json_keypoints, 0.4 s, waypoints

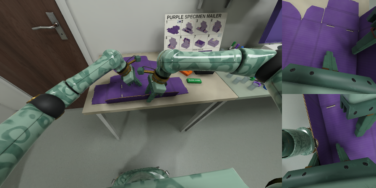R 492 -81 30, 1 32 -95, 100 1 1, 46. L 593 -47 18, 2 -55 -83, -100 -2 -1, 0. Base. Head -7 52. Camera 205 -9 421, 61 -7 -79, -12 -99 0
{"right": {"points": [490.9, -118.5, 144.0, 458.8, -81.0, 29.8, 524.4, -80.1, 30.5]}, "left": {"points": [590.7, 19.3, 118.4, 583.1, -46.9, 18.1, 603.1, -46.6, 18.4]}, "base": [0.0, 0.0, 0.000], "head": [-0.120, 0.908]}

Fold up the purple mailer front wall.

{"right": {"points": [490.8, -120.1, 121.5, 457.6, -80.5, 8.5, 522.3, -79.8, 8.3]}, "left": {"points": [590.2, 17.8, 111.8, 580.8, -47.4, 11.0, 601.6, -47.1, 11.0]}}
